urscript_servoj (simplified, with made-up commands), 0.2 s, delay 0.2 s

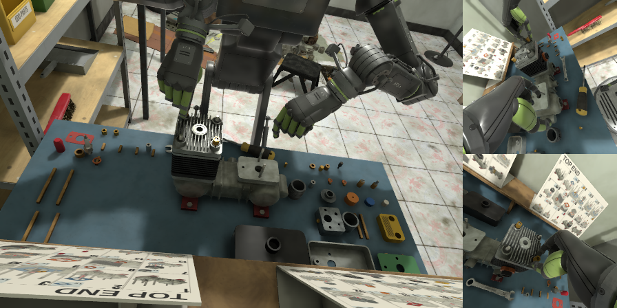R joints 75 55 -84 141 40 -95 92, 393 -183 226, 4 -1 -100, 99 -17 4, 3, tips 15 35 124, 16 60 125, 7 45 63, -10 43 56, -22 42 50. L joints 40 40 -47 124 67 -77 -8, 371 73 182, -1 0 -100, -31 95 0, 39, tips 15 -10 124, 15 -84 125, 7 -43 74, -10 -40 66, -21 -39 60. Torso joints 458. Base. Camera 892 -154 662, -66 13 -74, -1 98 18
right: servoj([1.3165, 0.9662, -1.4735, 2.4574, 0.7026, -1.6496, 1.6054])
right: rq_move(248)
right: set_thumb([0.015, 0.035, 0.124])
right: set_index([0.016, 0.060, 0.125])
right: set_middle([0.007, 0.045, 0.063])
right: set_ring([-0.010, 0.043, 0.056])
right: set_little([-0.022, 0.042, 0.050])
left: servoj([0.6926, 0.6998, -0.8116, 2.1593, 1.1627, -1.3376, -0.1447])
left: rq_move(151)
left: set_thumb([0.015, -0.010, 0.124])
left: set_index([0.015, -0.084, 0.125])
left: set_middle([0.007, -0.043, 0.074])
left: set_ring([-0.010, -0.040, 0.066])
left: set_little([-0.021, -0.039, 0.060])
set_torso([0.458])
set_base([0.000, 0.000, 0.0000])

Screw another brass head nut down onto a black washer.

right: servoj([1.4760, 1.2244, -1.6184, 2.3549, 1.0254, -0.9481, 0.7139])
right: rq_move(234)
right: set_thumb([0.015, 0.031, 0.124])
right: set_index([0.017, 0.063, 0.125])
right: set_middle([0.007, 0.044, 0.063])
right: set_ring([-0.010, 0.042, 0.056])
right: set_little([-0.021, 0.042, 0.051])
left: servoj([0.6945, 0.6999, -0.8103, 2.1586, 1.1654, -1.3391, -0.1450])
left: set_thumb([0.015, -0.009, 0.125])
left: set_ring([-0.010, -0.040, 0.065])
set_base([0.000, 0.000, -0.0004])
